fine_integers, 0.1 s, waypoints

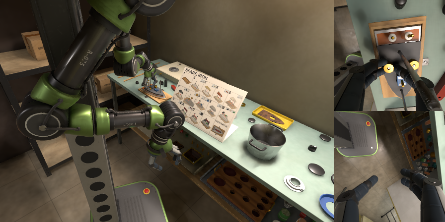R 161 -217 152, 31 1 -95, 95 4 31, 49, tips 0 -34 146, 12 32 147, -12 32 147. L 286 552 56, -2 0 -100, 97 23 -2, 14, tips 0 17 144, 12 -13 146, -12 -15 146. Base. Camera -29 -695 775, 28 76 -59, 95 -31 4
16068,-21653,15208,20129,20946,3283,4927,0,-3392,14581,1152,3245,14669,-1152,3246,14669,28645,55199,5566,-19405,-24563,206,1351,0,1680,14392,1152,-1287,14579,-1151,-1474,14597,0,0,0

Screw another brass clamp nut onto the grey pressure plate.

16094,-21681,15195,20133,20947,3287,4953,0,-3419,14585,1152,3282,14674,-1152,3282,14674,28729,55098,5527,-25172,-18728,73,0,0,1049,14187,1151,-764,14376,-1151,-879,14394,56,-15,1
